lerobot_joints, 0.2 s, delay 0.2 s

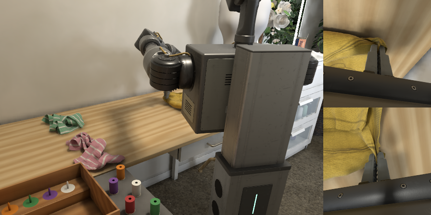R joints 93 0 -128 44 -35 27 -140, 747 -53 828, 26 34 -90, 87 33 37, 4. L joints 98 3 -123 65 -56 4 94, 691 96 829, 31 0 -95, 84 47 28, 3. Torso joints 664. Base. Camera -788 471 1392, 90 -21 -39, -21 -98 4
{"right_j1.pos": 93.2, "right_j2.pos": 0.4, "right_j3.pos": -128.1, "right_j4.pos": 44.0, "right_j5.pos": -35.1, "right_j6.pos": 27.0, "right_j7.pos": -140.1, "right_grip.pos": 3, "left_j1.pos": 98.0, "left_j2.pos": 3.0, "left_j3.pos": -122.7, "left_j4.pos": 64.8, "left_j5.pos": -55.5, "left_j6.pos": 3.9, "left_j7.pos": 93.9, "left_grip.pos": 3, "t1.pos": 664.2, "forward.pos": 0.0, "left.pos": 0.0, "turn_left.pos": 0.0}

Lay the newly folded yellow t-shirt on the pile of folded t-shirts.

{"right_j1.pos": 91.9, "right_j2.pos": -1.2, "right_j3.pos": -129.2, "right_j4.pos": 40.0, "right_j5.pos": -33.3, "right_j6.pos": 28.2, "right_j7.pos": -141.5, "right_grip.pos": 1, "left_j1.pos": 97.8, "left_j2.pos": 3.2, "left_j3.pos": -123.2, "left_j4.pos": 64.5, "left_j5.pos": -54.8, "left_j6.pos": 2.8, "left_j7.pos": 93.0, "left_grip.pos": 0, "t1.pos": 664.2, "forward.pos": 0.1, "left.pos": 0.0, "turn_left.pos": 0.0}
